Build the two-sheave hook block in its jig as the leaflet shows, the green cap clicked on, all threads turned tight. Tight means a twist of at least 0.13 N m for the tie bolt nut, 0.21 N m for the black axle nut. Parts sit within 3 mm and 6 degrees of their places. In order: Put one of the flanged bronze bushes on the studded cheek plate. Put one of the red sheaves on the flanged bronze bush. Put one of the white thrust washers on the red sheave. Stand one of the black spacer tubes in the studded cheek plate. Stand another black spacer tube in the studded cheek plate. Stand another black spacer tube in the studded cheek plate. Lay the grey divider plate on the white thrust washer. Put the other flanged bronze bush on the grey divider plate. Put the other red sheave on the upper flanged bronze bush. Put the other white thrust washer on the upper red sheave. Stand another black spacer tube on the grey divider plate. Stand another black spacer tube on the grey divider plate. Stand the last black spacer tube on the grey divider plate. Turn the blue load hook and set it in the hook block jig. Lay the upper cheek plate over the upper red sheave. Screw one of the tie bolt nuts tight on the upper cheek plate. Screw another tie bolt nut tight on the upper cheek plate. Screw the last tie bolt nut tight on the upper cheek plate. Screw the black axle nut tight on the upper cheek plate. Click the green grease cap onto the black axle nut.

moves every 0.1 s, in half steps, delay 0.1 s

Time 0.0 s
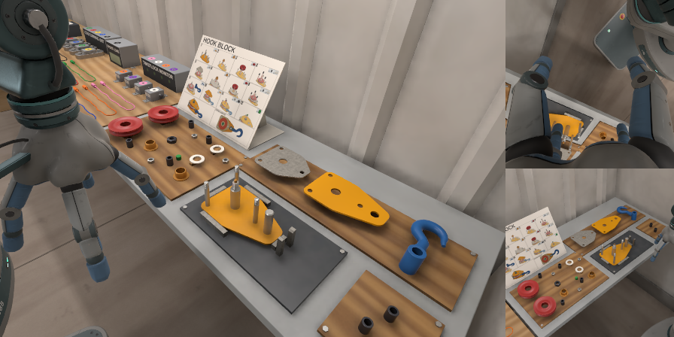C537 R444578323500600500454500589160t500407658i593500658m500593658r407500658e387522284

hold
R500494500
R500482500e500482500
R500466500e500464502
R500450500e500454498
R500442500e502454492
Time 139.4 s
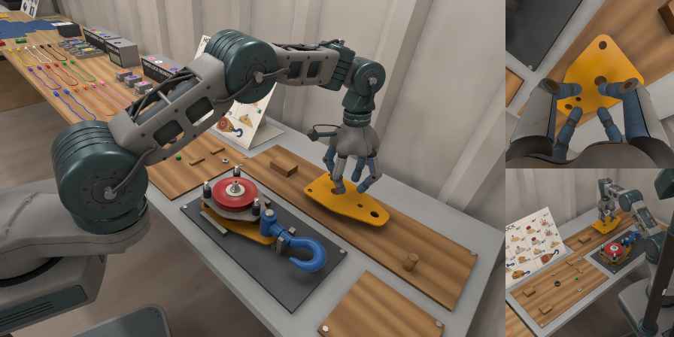C537 R564614392511599489572500569046t500467658i533500658m500533657r467500658e495537368

Rt500451502i573500490m500545503r427500491
Rt500453496i572500478m500546497r426500479
Rt500469494m500534494
Ri522500487
Ri510500493r490500491
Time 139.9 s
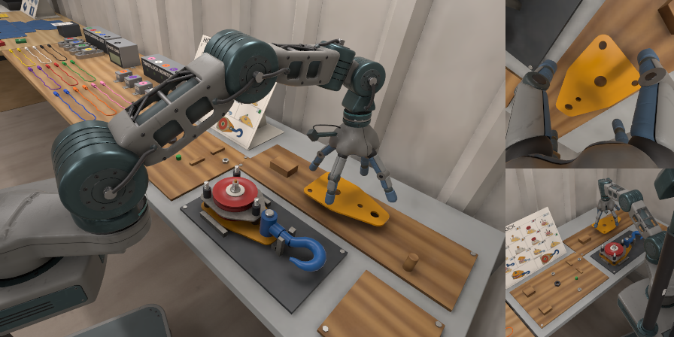C537 R564614392511599489572500569155t500411659i613500646m500585660r386500647e495537368

Ri505500496
R500502500t500505500m500492500e498510502
R498512500m500490500
R496524500t500505500i501500499m500494500
R498534500t500505500m500497499
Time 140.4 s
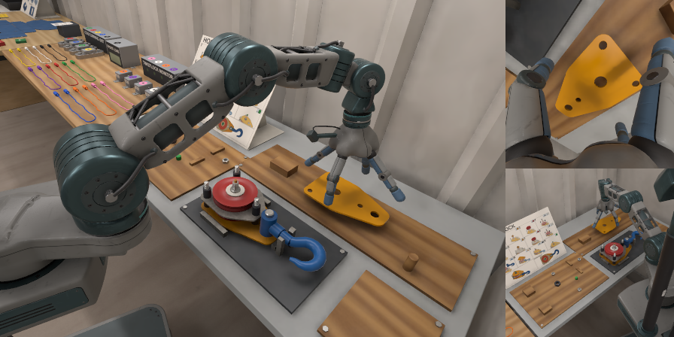C537 R564615391511599489572500569156t500411657i623500639m500587658r376500638e495538368

R500542500t500505500m500498500
R500540502t500505501i499500500m500492501r501500501
R500532502t500501500i500500499m500499500r500500499
R500522500r500500499
R500514498i501500499r499500499
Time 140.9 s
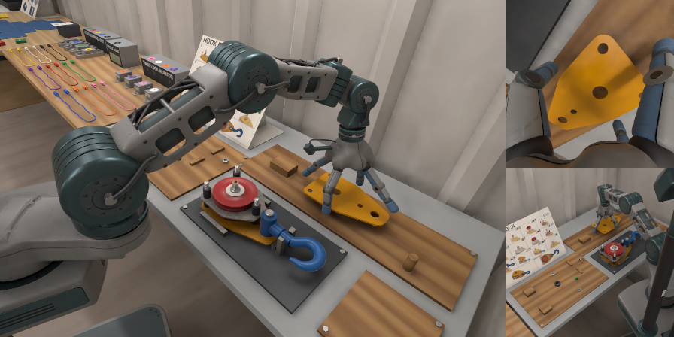C537 R564624392511599488572500569143t500418658i623500639m500580658r377500639e496541368

R500506500i499500501
hold
R500500500i500500501
hold
Rt500505500i501500499m500496500
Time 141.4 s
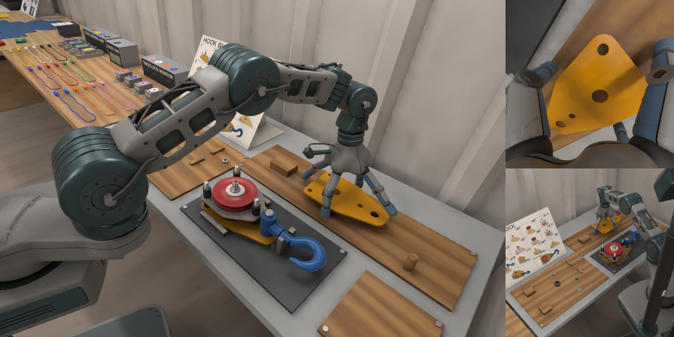C537 R564626392511599489572500569146t500417658i623500639m500582658r375500638e496542368

hold
Rt500504500m500496500
Rt500504500m500496500
Rt500504500m500496500
Rt500504500m500496500
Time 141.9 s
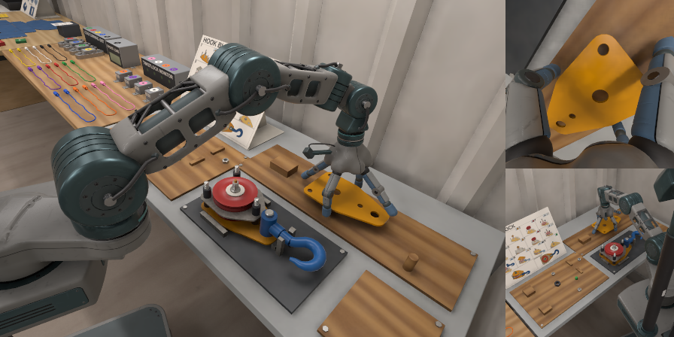C537 R564626392511599489572500569134t500424658i624500638m500577658r375500638e496542368

Rt500504500m500496500
Rt500505500m500496500
Rt500501500m500498500
Rt500513501i498500502m500480501r504500504
Rt500524500i495500505m500462498r507500506
Rt500532498i493500506m500452494
R500492500i493500506r507500505
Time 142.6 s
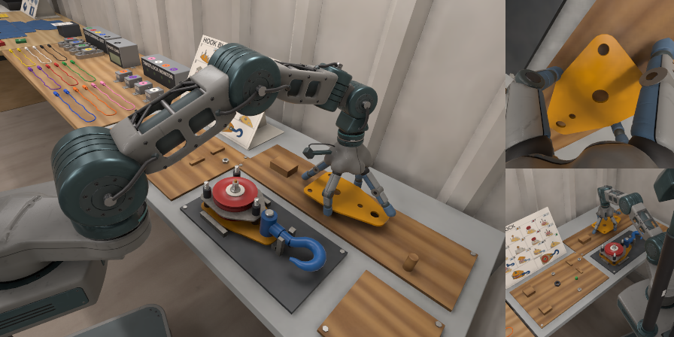C537 R564626392511599489572500569125t500428658i621500641m500572658r380500642e496542368

R498472500t500532497i493500505m500452493r507500505
R490446498i493500505m500451493r507500505
R470420496i493500505r507500505
R446406491i493500505m500451493r507500505
R424414487i493500505r507500504
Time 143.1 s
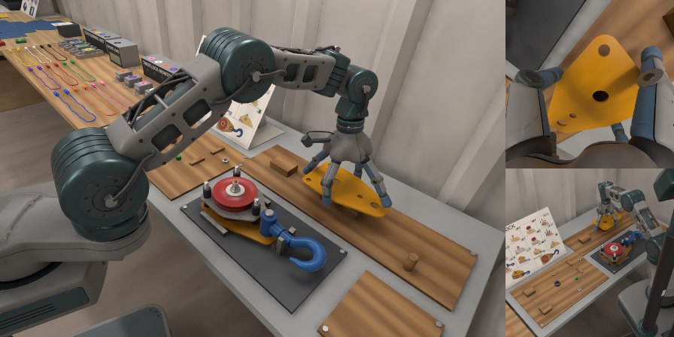C537 R560615391511599489572500569124t500430657i611500649m500572658r390500649e493536366

R406432483i494500504r507500504e433428449
R396450481i496500502r507500504e431436447
R392462479i498500501r507500504
R388472480i497500502r506500503
R388482480i494500503
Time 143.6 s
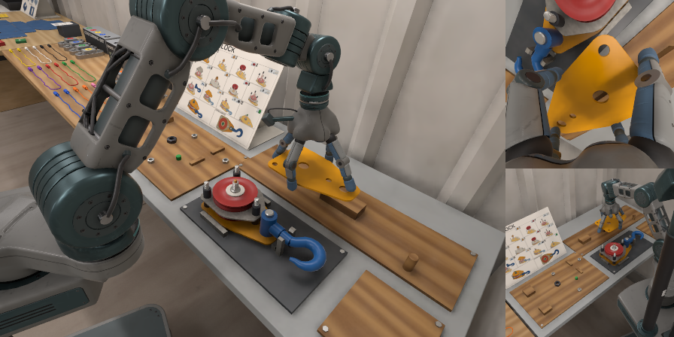C537 R535602386512599489572499569124t500430657i609500650m500572658r400500655e475517353

R388488480
R388496480i495500503
R390504483i493500504
R400512483
R426518489
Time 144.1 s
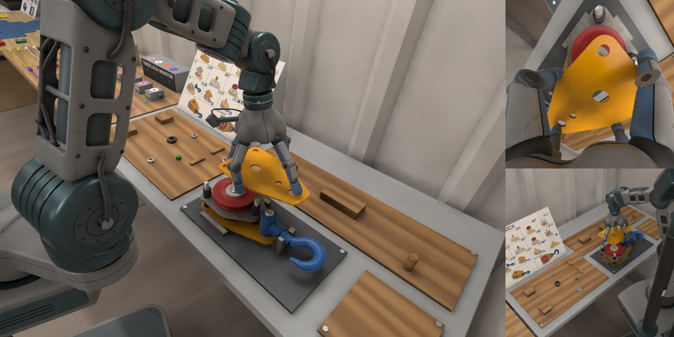C537 R506601381512599489572499569124t500430657i607500651m500572658r403500656e458506340

R454518493
R480510498
hold
hold
R498498500498500500500
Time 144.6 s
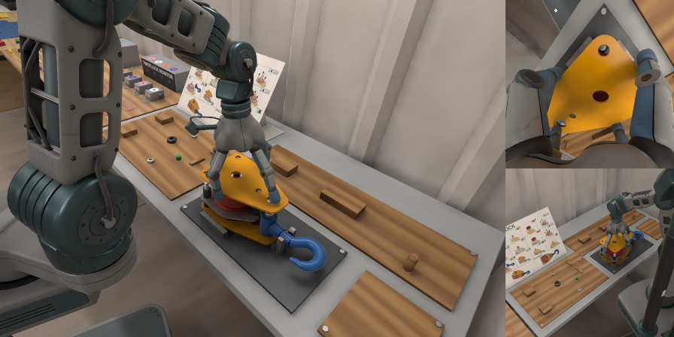C537 R498605380511599489572500569124t500430657i607500651m500572658r403500656e454505337

R496504498498500498500
R498510500
R498514500500500498500
R500520500
R498524500
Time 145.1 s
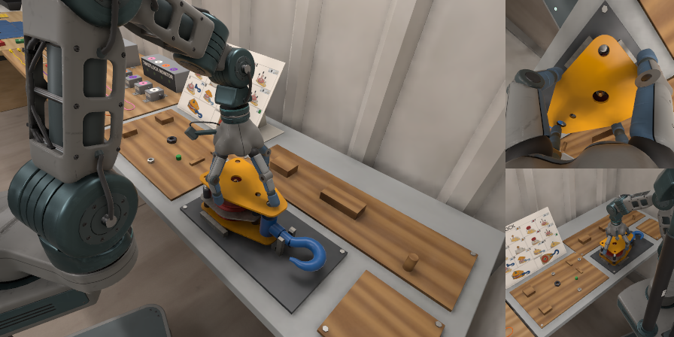C537 R498609379512598488572500569124t500430657i607500651m500572658r403500656e454505339

R500524500
R500518500
R498510500
R498506500
R500502500
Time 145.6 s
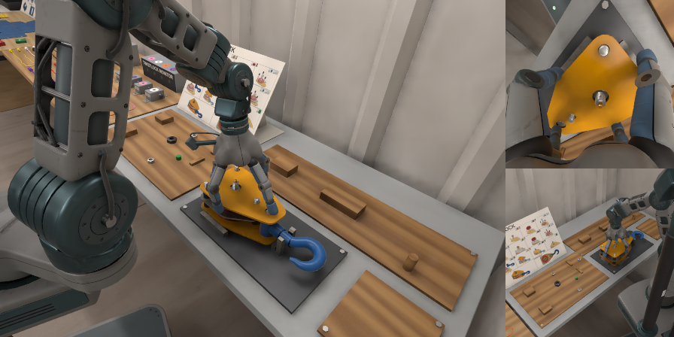C537 R497615380512598488572500569124t500429657i607500651m500572658r402500656e456506342

hold
hold
R500500500t500516500i497500502m500475500
Rt500501500i499500500m500501500r499500500
R500498500t500498500i499500500m500502500r501500500
Rt500496500i499500501m500504500r501500500
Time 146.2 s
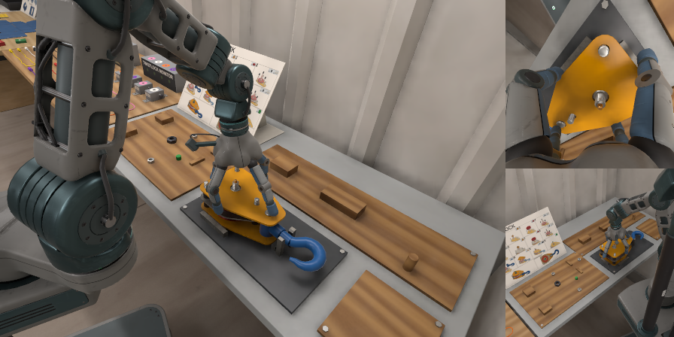C537 R497615380512598488572500569126t500429657i607500651m500573658r401500655e456506342

R500496500t500489500i504500497m500509500r495500497
R500492498t500488500i509500494m500510500r484500491
R500476498t500493500i514500489m500505500r482500489
R500456498t500499500i511500492r486500490
R500446500i508500494r488500491
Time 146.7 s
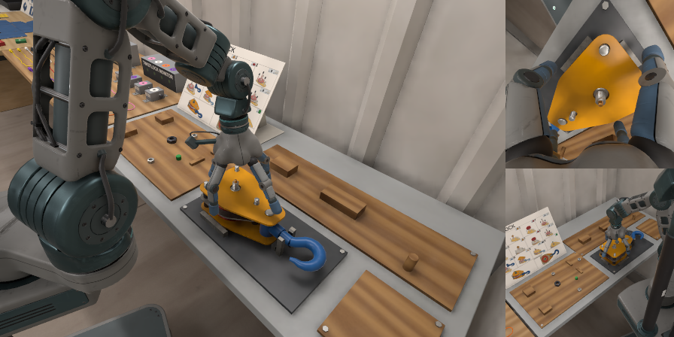C537 R497612379512598488572500569149t500416657i615500645m500584658r389500649e455506341

R500448502r491500493
R500468502t500501500i502500498
hold
R500500500i501500499r499500499
hold
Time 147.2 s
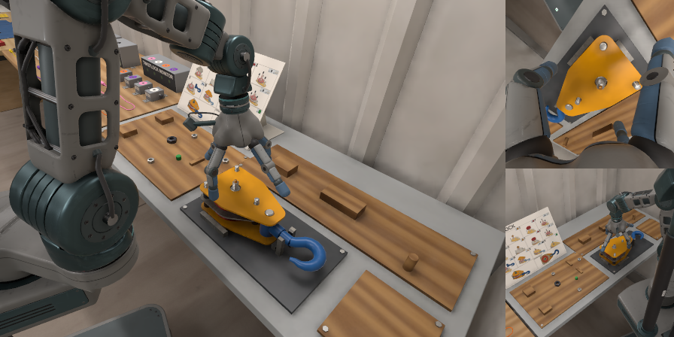C537 R497603379512598488572500569146t500418657i623500639m500583658r376500639e452504337

hold
Rt500498500i496500503m500501500r504500503
Rt500495500i487500510m500505500r513500510
Rt500491501i477500516m500508500r523500516
Rt500491500i475500515m500509500r525500515
Ri481500510r519500510
hold
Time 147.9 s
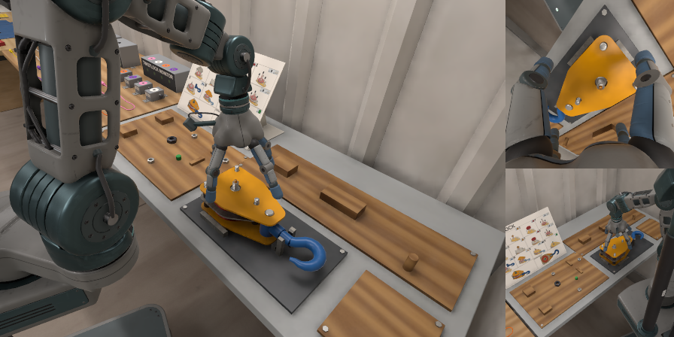C537 R497603379512598488572500569160t500407658i601500654m500592658r399500654e453504337

hold
Ri498500501r502500501
R500496502t500506500i493500501m500494500r507500501
R498482510500496500500t500512500i487500500m500488499r513500500
R494470524500488500500t500512500i488500500m500489500r512500500
R487468554502460502500t500511500i489500500m500490500r511500500
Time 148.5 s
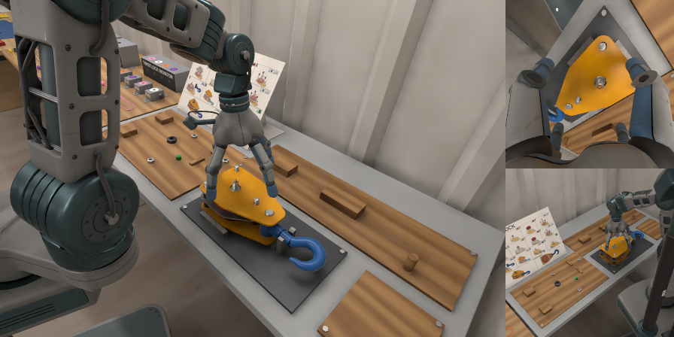C537 R497601380512598488571500570156t500413658i588500658m500588658r412500658e452504337

R481472582502430506500t500512500i489500500m500489500r511500500
R477482600502408508500t500512500i489500500m500489500r511500500
R475492608502396508500t500511500i489500500m500489500r511500500
R475504610502392510500t500511500i489500500m500489500r511500500
R475514610500390510500t500512500i489500500m500489500r511500500e521524564
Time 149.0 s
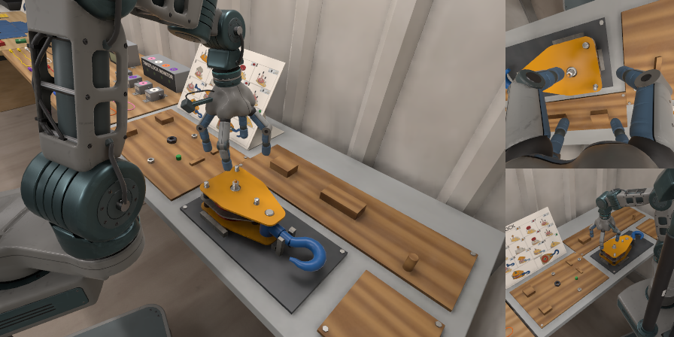C537 R492595402512599498514501599121t500432658i571500658m500572658r429500658e453504344

R477528608498390510500t500511500i489500500m500489500r511500500
R477542600498390508500t500512500i489500500m500489500r511500500
R479562590496392508500t500512500i489500500m500489500r511500500
R483576572496400506500t500512500i488500500m500488500r512500500
R491578544498428504500t500512500i488500500m500488500r512500500
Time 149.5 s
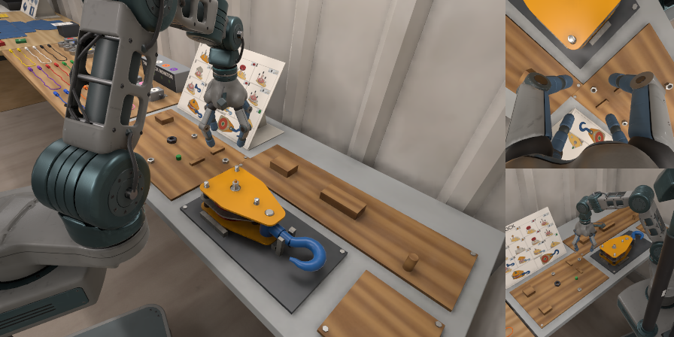C537 R486604429502600501424501565087t500450658i555500658m500556658r445500658e459513366

R496568520498460500500t500513500i487500500m500488500r513500500
R500540506500484500500t500513500i487500500m500487500r513500500
Rt500513500i487500500m500487500r513500500
Rt500506500i487500500m500487500r513500500
Rt500503499m500490499
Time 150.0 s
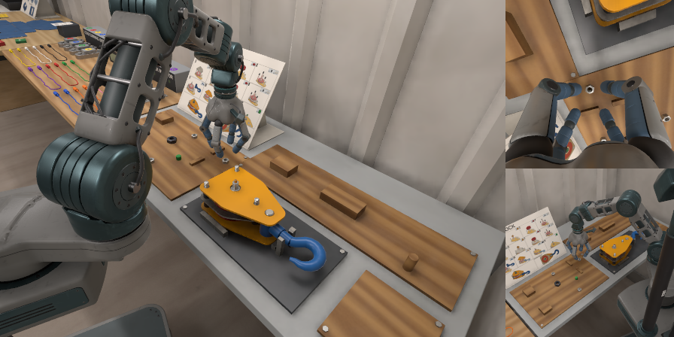C537 R484618435499600500406500533049t500470658i536500658m500538658r463500658e461519376

Rt500509497i488500496m500488496r512500496
Rt500503500i495500500m500494500r505500500
R500502498t500502499i496500498m500496498r504500498
R500510498500510498500t500497500i500500499m500501500r500500499
R500520498500518498500t500496500i503500500m500503500r497500500
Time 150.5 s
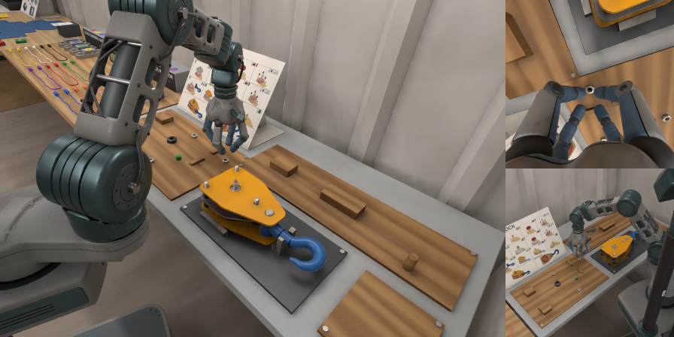C537 R484618435500600500406500533029t500476657i524500657m500525657r476500657e461519375

R500530498500514500500t500495501i505500501m500504501r495500501
R500538500i505500502r495500502
R500538500t500498501m500502501
R500532500
R500522500
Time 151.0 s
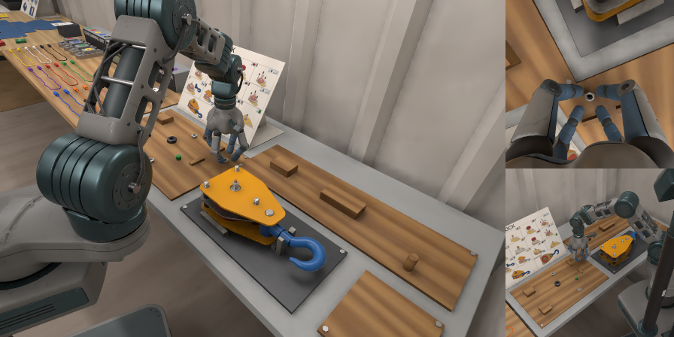C537 R484626435500600500409500541037t500471657i528500657m500528657r472500657e462522378

R500514500
R500506500
hold
hold
Rt500505500i495500500m500496500r505500500
hold
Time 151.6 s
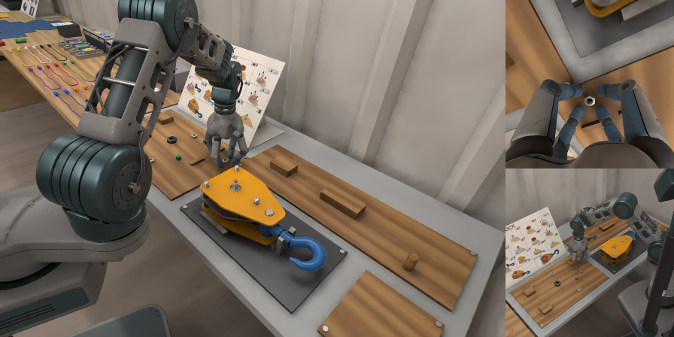C537 R484629435500600500409500541038t500471658i529500658m500528657r471500658e462523379

Rt500505500i495500500m500495500r505500500
Rt500505500i495500500m500495500r505500500
Rt500505500i495500500m500495500r505500500
Rt500505500i495500500m500495500r505500500
Rt500505500i495500500m500495500r505500500
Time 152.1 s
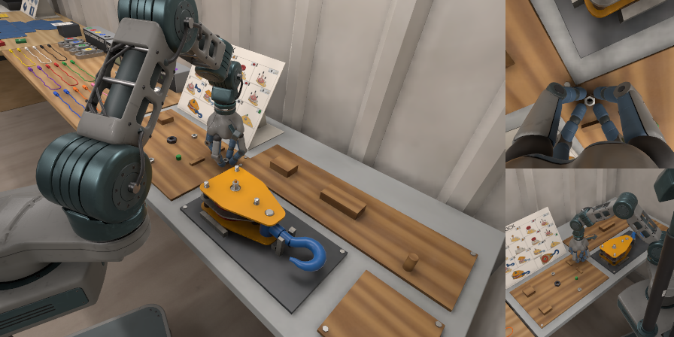C537 R484629435500600500409500541023t500479658i522500658m500521657r479500658e462523379

Rt500505500i495500500m500495500r505500500
Rt500503500i495500500m500495500r506500500
Ri499500499m500498499r502500499
Rt500504498i494500497m500494497r506500497
Rt500508496i490500494m500490494r511500494
Rt500509495i487500493m500487493r513500493
Ri488500494
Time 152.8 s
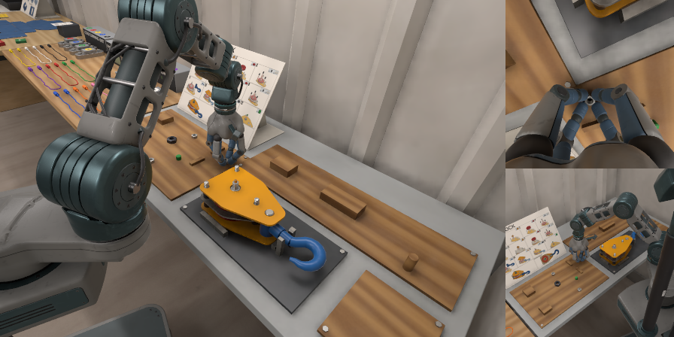C537 R484629435500600500409500541015t500483658i518500657m500518658r482500658e462523379

R500486496
R500458494500498500500
R508426476500488500500
R517406448498476500500e493462430
R527406422500468500500
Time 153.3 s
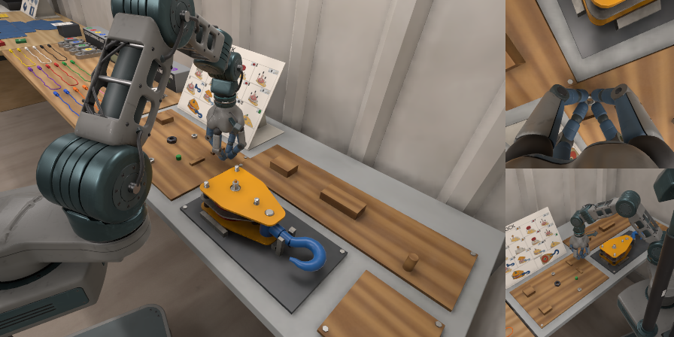C537 R485621433500600500408500538015t500484657i517500657m500517657r483500657e461519375

R533418402500464500500
R537436390498462502500
R540450385498462502500
R542464379500462500500
R542476375500462500500
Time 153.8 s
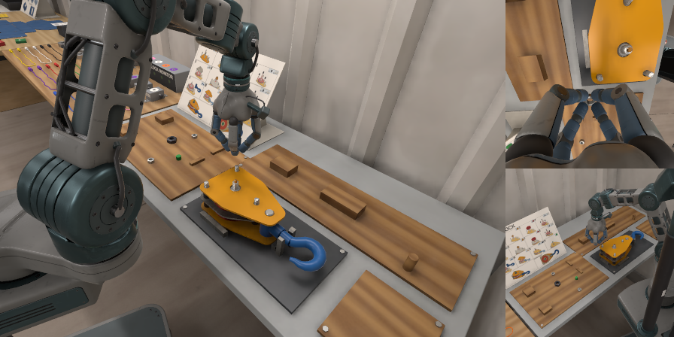C537 R494601408500600500400500507015t500484657i517500657m500517657r483500657e459509349

R542490375498464500500
R542504377498466500500
R535520396498472500500
R525534426498482500500
R515534460498490500500
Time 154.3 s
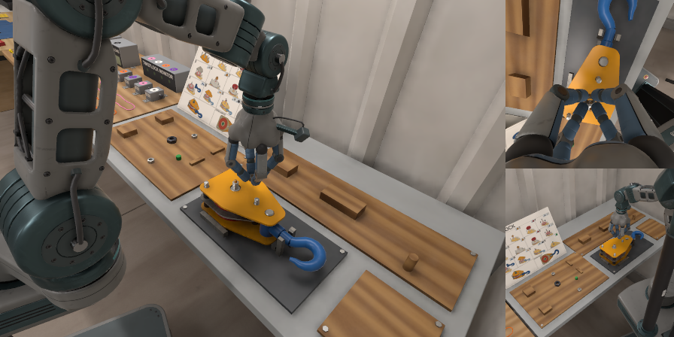C537 R504600376500600501403500476015t500484657i517500657m500517657r483500657e457505329

hold
R500504498500500500500
hold
hold
R500504500
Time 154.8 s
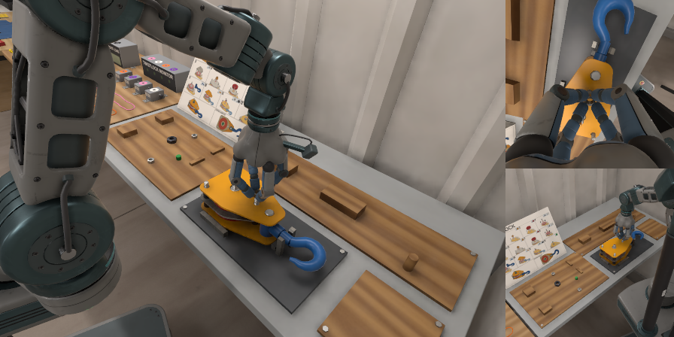C537 R506604371500600500404500472015t500484657i517500657m500517657r483500657e458506328

R500508502
R500512502
R500514502
R500514500
R500514500
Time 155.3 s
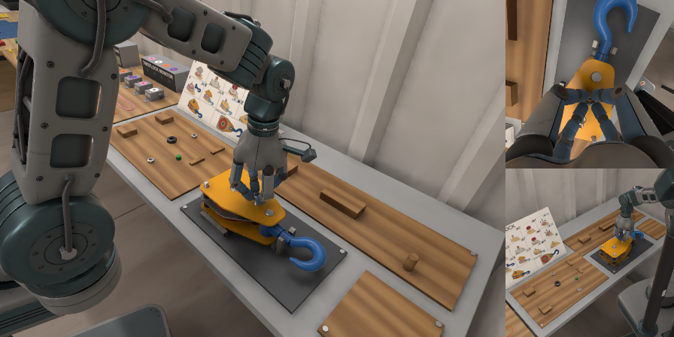C537 R506607371500600500404500472015t500484657i517500657m500517657r483500657e459506329

R500510500
R500508500500508500500
R500504500500548500500
R500502500500592500500
R500502500500614500500e498502498
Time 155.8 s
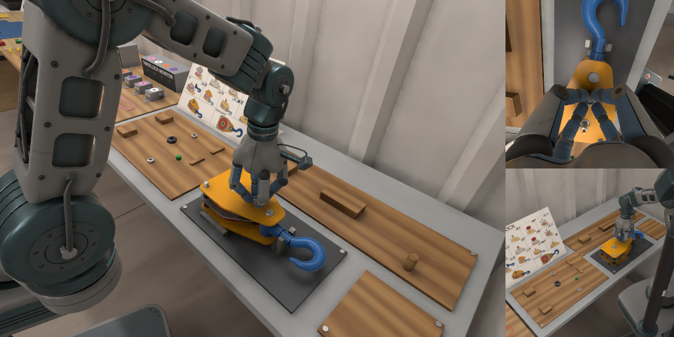C537 R506609371500600500400500495015t500484657i517500657m500517657r483500657e459507330

R500502500500620500500
R500502500500620500500
R500502500500620500500
R500502500500618500500
R500502500500618500500
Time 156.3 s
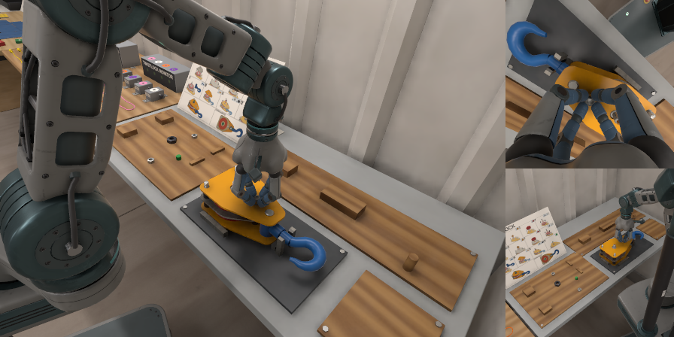C537 R506609371501600500448500586015t500484657i517500657m500517657r483500657e459506330

R500502502500618500500
R500502502500620500500
R500502502500620500500
R500502502500618500500e504502500
R500502500500618500500
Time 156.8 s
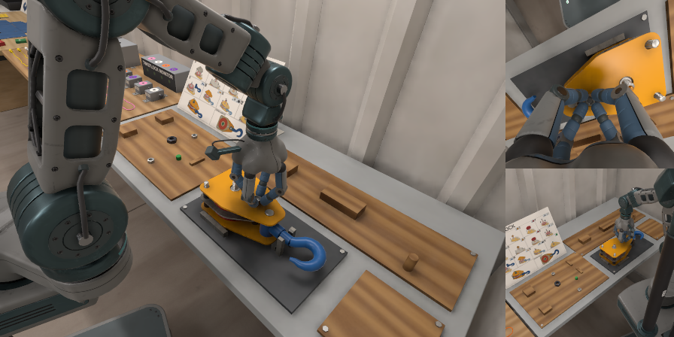C537 R506609371501600499552500586015t500484657i517500657m500517657r483500657e459505332

R500502500502618500500
R500502502502620500500
R500502502502618500500
R500502502500618500500
R502502500500618500500
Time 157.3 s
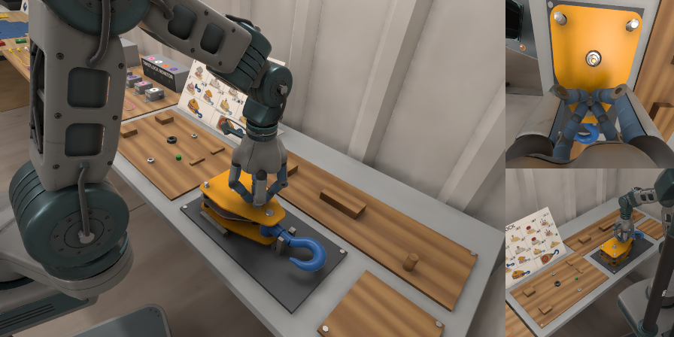C537 R506609371500600500600500495015t500484657i517500657m500517657r483500657e459505332

R502502500500618500500
R500502500502620500500
R500502500502620500500
R500502500500618500500
R502502500500618500500e500500504
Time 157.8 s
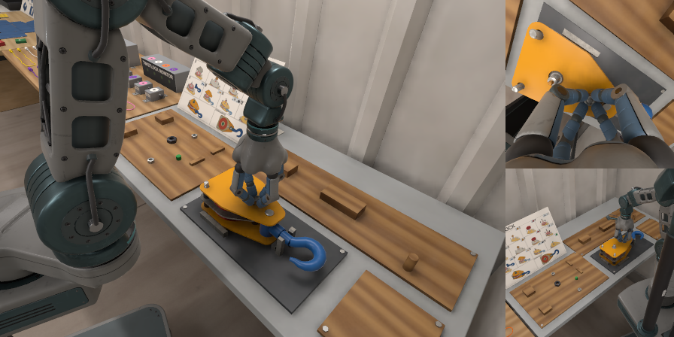C537 R506609371500600500542500409015t500484657i517500657m500517657r483500657e458504334

R502502500500620500500
R500502500500620500500
R500502500500610500500i490500495
R500502500500570500500
R500502500500528500500
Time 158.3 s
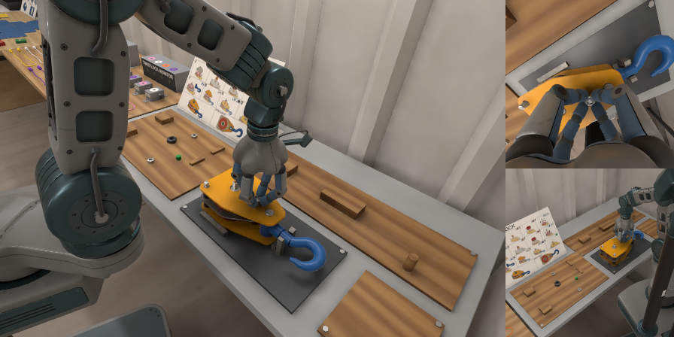C537 R506609371500600500444500417015t500484657i517500657m500517657r483500657e457503336

hold
hold
R500502500500496500500t500506498i492500497m500491496r509500496
R500504500500494500500t500502499i497500499m500497499r503500499
R500504500500490500500t500499500i501500500m500501500r499500500
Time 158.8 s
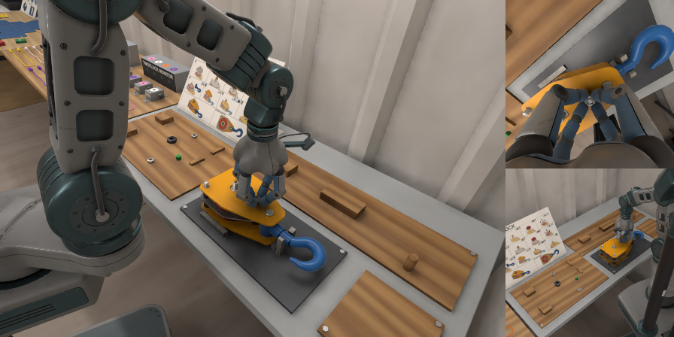C537 R506609371500600500440500420015t500483657i517500657m500517657r483500657e457503336

R500504500500478500500t500497500i503500500m500503500r497500500
R500504500500442500500t500495500i505500500m500505500r495500500
R500502500500404500500t500494500i506500500m500506500r494500500
R500500500500384500500i504500500r496500500
R500500500500380500500m500502500
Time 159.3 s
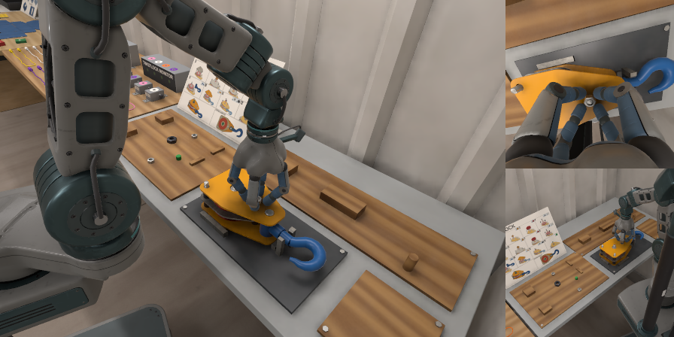C537 R506610371500600500487500401027t500477657i523500657m500523657r477500657e458504336

R500500500500380500500
R500498500500380500500m500499500e506506488
R500498500500382500500
R500500498500382500500
R500502500500382500500
